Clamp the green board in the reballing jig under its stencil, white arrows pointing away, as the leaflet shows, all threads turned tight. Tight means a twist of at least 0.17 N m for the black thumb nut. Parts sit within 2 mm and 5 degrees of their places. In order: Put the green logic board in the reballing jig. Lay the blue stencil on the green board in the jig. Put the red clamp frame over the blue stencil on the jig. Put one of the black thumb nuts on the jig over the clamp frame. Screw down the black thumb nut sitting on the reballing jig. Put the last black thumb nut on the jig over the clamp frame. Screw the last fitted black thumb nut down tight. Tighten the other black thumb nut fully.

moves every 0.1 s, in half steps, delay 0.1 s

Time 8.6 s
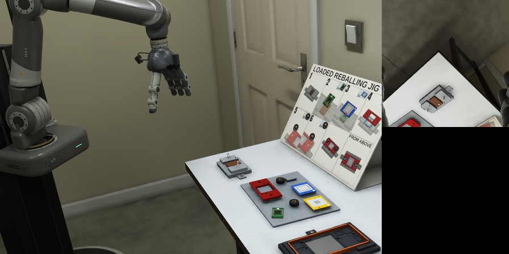C521 R467603599500600500549500587152t500408676i530590678m500590678r470590678e370511597

hold
B504500500
B513500500
B526500500
B538500500
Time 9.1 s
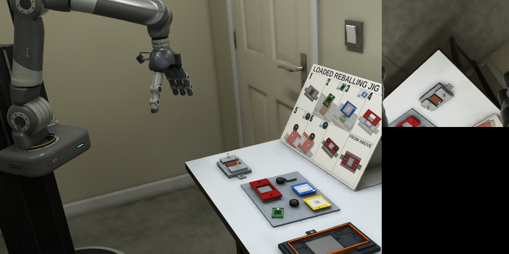C521 R468603598500600500549500587152t500408676i530590678m500590678r470590678e372511596

B548500500
B555500500
B560500500
B562500500
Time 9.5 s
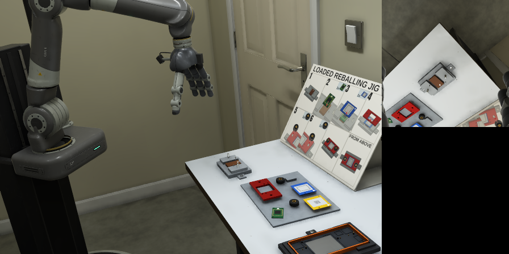C521 R489603586500600500549500587152t500408676i530590678m500590678r470590678e390511586

B562500500
B558500499
B552500499
B544500500
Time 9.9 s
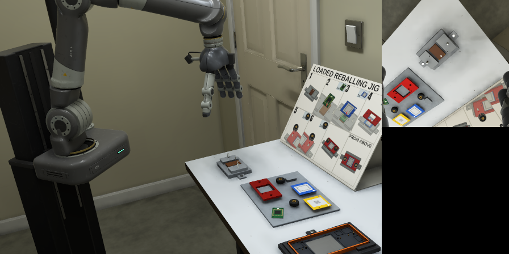C521 R512603573500600500549500587152t500408676i530590678m500590678r470590678e413511573

B533500500
B521500500
hold
hold
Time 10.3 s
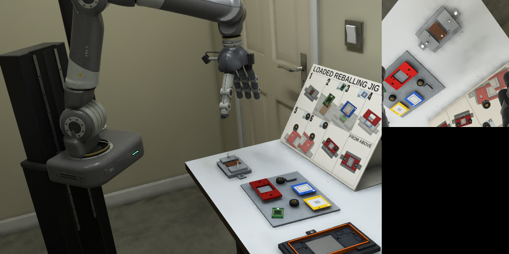C521 R523603566500600500549500587152t500408676i530590678m500590678r470590678e427511565

hold
hold
hold
Ri500502499r500502499
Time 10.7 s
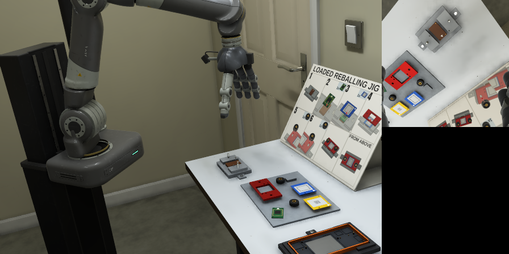C521 R523603567500600500549500587152t500408676i530590678m500590678r470590678e427511565

Ri500511495r500511495
Ri500517491r500517491
Ri500523487r500523487
Ri500521487r500521487
Ri500519487r500519487
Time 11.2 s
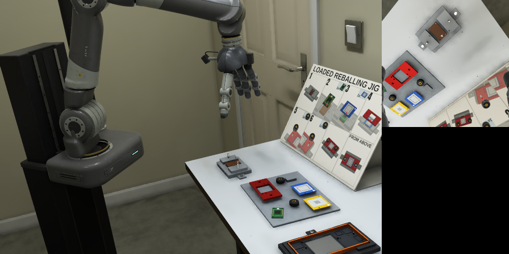C521 R523603567500600500549500587152t500408676i530605671m500590678r470605671e427511565

Ri500512491r500512491
hold
hold
R502502495500506500500t500509500m500492500
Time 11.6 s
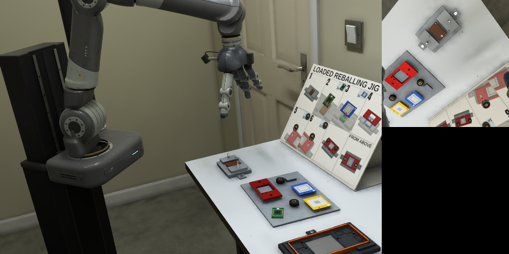C521 R523603567500600500549500587152t500407676i530624658m500590678r470624658e427511565

R503508487500516500500t500512500m500488500
R505516475500528500500t500511500m500489500
R506522463500540500500t500509499m500490499
R507528452500554500500t500508499m500489499
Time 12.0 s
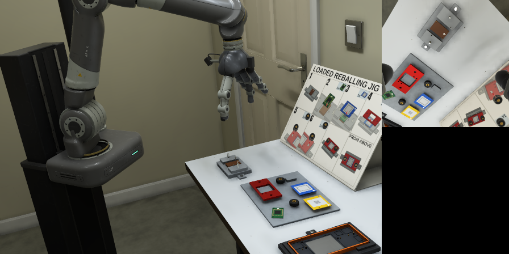C521 R524605563500600500563500578136t500419676i530624658m500578679r470624658e428511565

R508534445500564500500t500507500m500489500
R510536441502566499500t500507500m500488500
R511536443501566497500t500507500m500487500
R511536443499568498500t500507500m500488500
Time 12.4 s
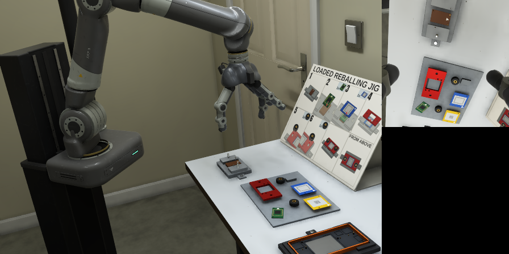C521 R526613551500600501592500540114t500427676i530624658m500564678r470624658e432513562

R511536443499568498500t500508499m500488500
R510536441500566500500t500508500m500488500
R510536441500566500500t500509499m500488495
R510536441499568498500t500509500m500488490
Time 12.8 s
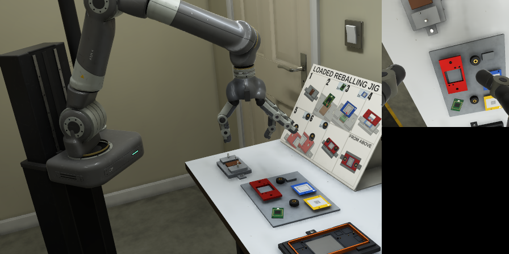C521 R528621538500600501599500488091t500435676i530624658m500550678r470624658e438515559

R511536443499568498500t500510500m500487484
R511534443499566498500t500510500m500495492
R510536441497566499500t500510500m500496493
R510536441497568499500t500511494m500499496
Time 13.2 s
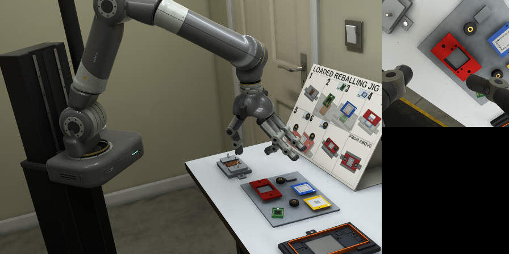C521 R531629525501600500580499440068t500446676i530624658m500536664r470624658e445519556

R511536443500568500500t500512489m500498496
R511536443500566500500t500512485
R510536441499568498500t500510490i500501499m500497498r500501499
R509536442499568498500t500511499i500498501m500487495r500498501
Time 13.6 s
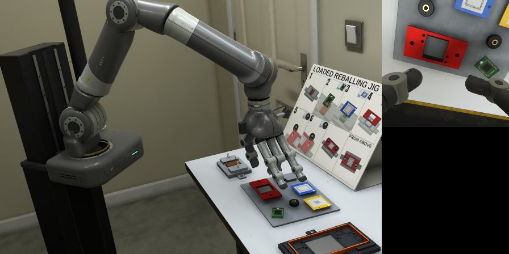C521 R533637512500600499539500408051t500460665i530624658m500534660r470624658e453524553

R509536442497566499500t500499500i500501499m500501500r500501499
R511536443497566499500t500499496m500502501
R512534444499566498500t500497496m500507503
R509530451499558498500t500498497i500505496r500505496
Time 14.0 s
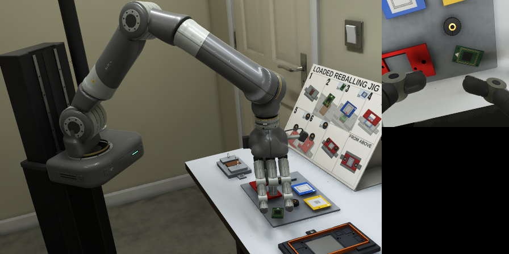C521 R535645499499600499488499401044t500465660i530621660m500532660r470621660e462531550

R506524459497546499500m500502500
R504516473497530499500t500500499i500502498r500502498
R503510485500518500500t500500499
R501504493500510500500
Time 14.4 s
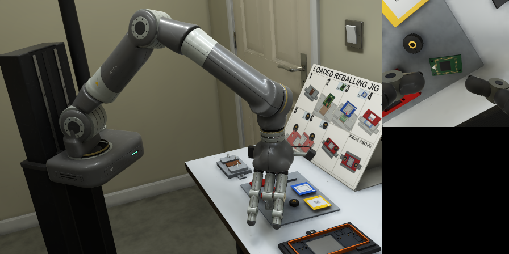C521 R537650491499600499458498409048t500463658i530625657m500534660r470625657e467537548

hold
R500500500
hold
R500502500
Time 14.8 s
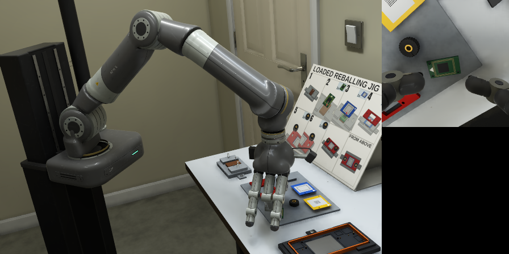C521 R537650491499600499455498411048t500463658i530625657m500535660r470625657e468538547

R500512500
R500522500
R500528500500498500500
R501528502
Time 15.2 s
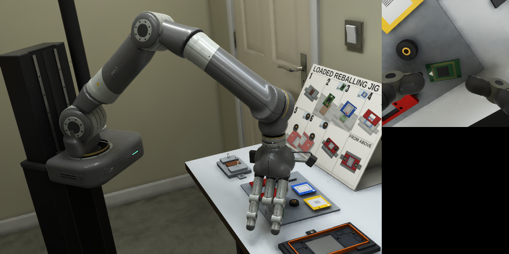C521 R537654491499600498456498410048t500463658i530625657m500535660r470625657e469539547

R501522502
R500518500
hold
R500504500
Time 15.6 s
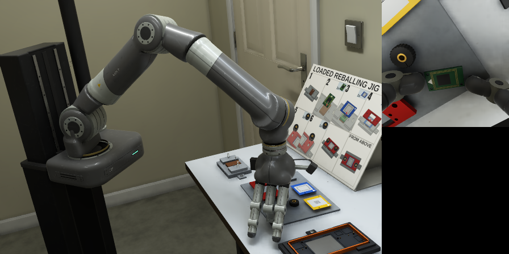C521 R537658491499600498456498410048t500463658i530625657m500535660r470625657e471541546

hold
hold
Rt500504500m500495500
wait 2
Rm500495500
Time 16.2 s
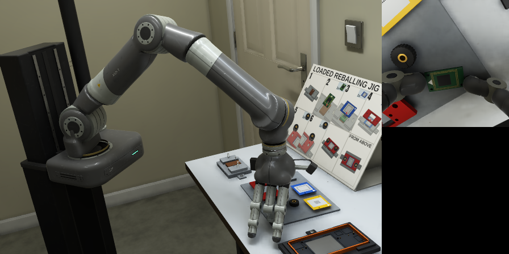C521 R537658491499600499456499410043t500465657i530625657m500531660r470625657e471541546

Rt500506500m500495500
hold
R497502499t500502500i500499501m500499499r500499501
Rt500502499i500495505m500497498r500495505
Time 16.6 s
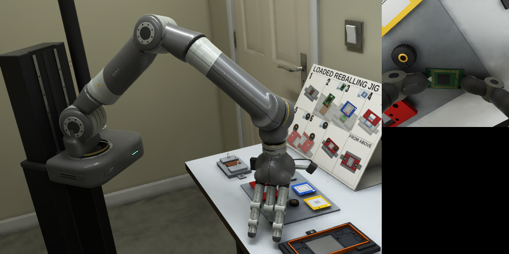C521 R537658491499600499456499410040t500467658i530625657m500529660r470625657e471541546

Ri500493506r500493506
Rt500503499i500494505r500494505
Rm500497499
hold
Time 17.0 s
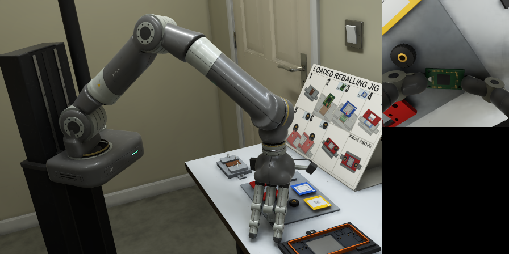C521 R537658491499600499456499410040t500466658i530616665m500529660r470616665e470541546

hold
Ri500502498r500502498
R499500498
R499498498
R500494500
R500486500
R500474504500502500500
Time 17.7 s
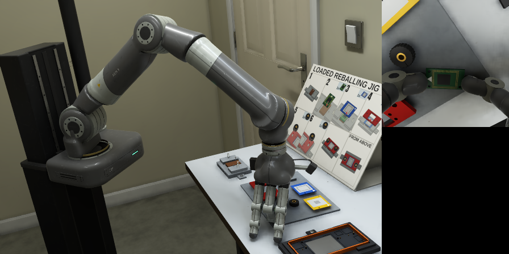C521 R537658491499600499456498410040t500467658i530611668m500530660r470611668e470541546

R496462511500504500500
R491458527500508500500
R485462550500516500500
R478474576500524500500
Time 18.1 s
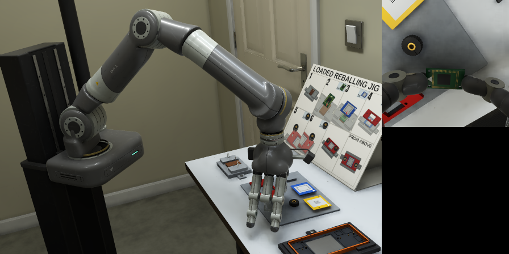C521 R536651494499600498453498412040t500467658i530611668m500530660r470611668e467537549

R469488599500530500500
R463496613500536500500
R464498619501538502500
R463500622501538502500
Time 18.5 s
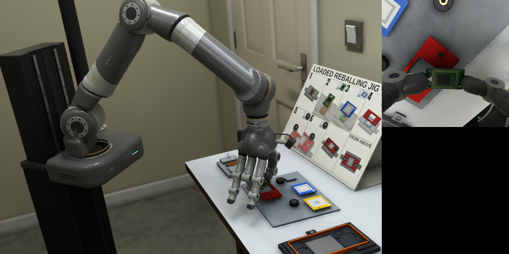C521 R530647514500600498434499424040t500467658i530611668m500530660r470611668e459527562

R462502620501538502500
R462502620501538502500
R464502619501538502500
R466502609501534502500
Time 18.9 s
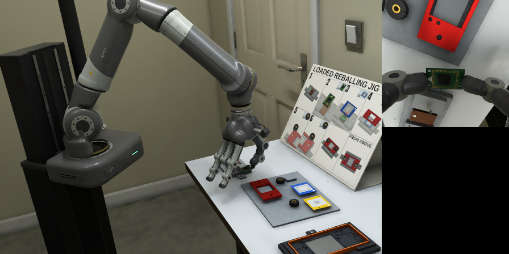C521 R522647541499600499415499447040t500467658i530611668m500530660r470611668e449521575

R470500591500530500500
R479500569500522500500
R487500545501514502500
R494500523503508501500
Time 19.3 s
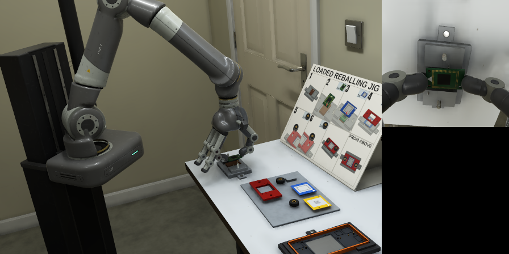C521 R515648561499600499406499467040t500467658i530611668m500530660r470611668e441517583

hold
R498500501
hold
hold
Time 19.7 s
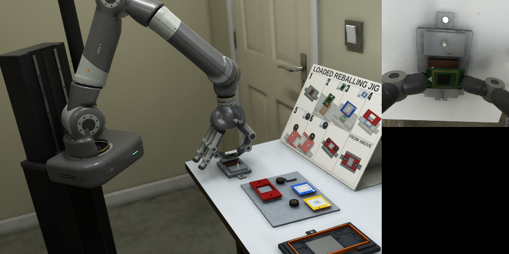C521 R514648565499600500404499471040t500467658i530611668m500530660r470611668e440517584

R502510499
R502522499
R503528501500502500500
R503526501
R500520500
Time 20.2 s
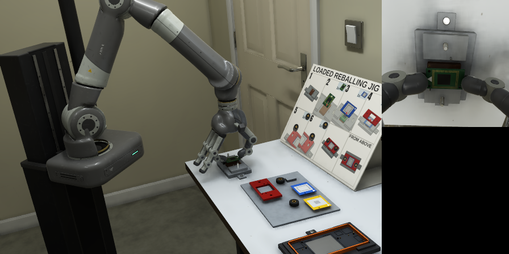C521 R515652565499600500404499471040t500467658i530611668m500530660r470611668e443518585

R500512500
R500506500
hold
hold
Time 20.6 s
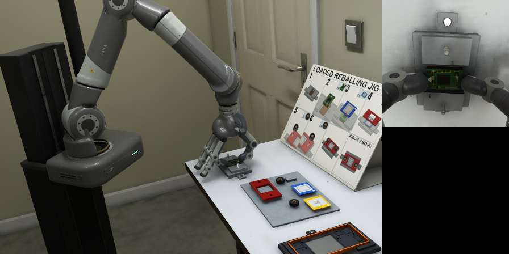C521 R515655565499600500404499472039t500467657i530611668m500529660r470611668e445520585

Rt500501500i500503498m500498500r500503498
Rt500500501i500501500m500499500r500501500
Rt500498500m500502500
Rt500497500m500503500
Rt500496500i500498501m500504500r500498501
Ri500502499m500504500r500502499
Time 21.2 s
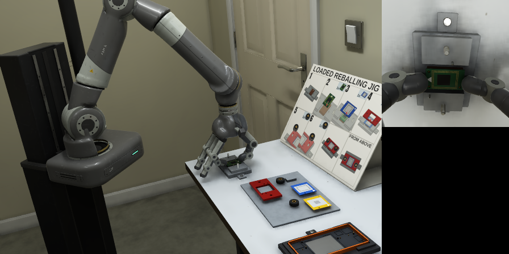C521 R515655565499600500404499472041t500467657i530611668m500531660r470611668e445520585

Ri500508494r500508494
Ri500511491r500511491
Ri500510492r500510492
Ri500507494r500507494
